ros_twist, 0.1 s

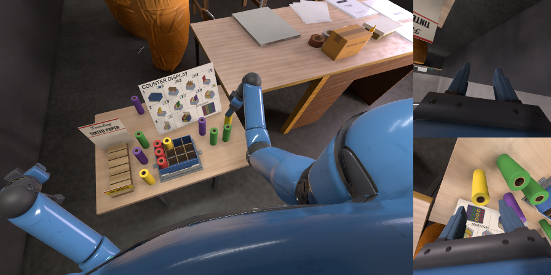R 615 -344 1032, 21 20 -96, -69 72 0, 63. L 475 459 1189, 68 41 -60, -52 86 0, 47. Base. Camera 94 -22 1755, 48 -17 -86, -34 -94 0

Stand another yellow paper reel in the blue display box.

right_twist: {linear: {x: -0.001, y: 0.003, z: -0.079}, angular: {x: 0.00, y: 0.00, z: 0.00}}
right_gripper: {position: 0.063}
left_twist: {linear: {x: 0.000, y: 0.000, z: 0.000}, angular: {x: 0.00, y: 0.00, z: 0.00}}
left_gripper: {position: 0.047}
cmd_vel: {linear: {x: 0.000, y: 0.000}, angular: {z: 0.00}}
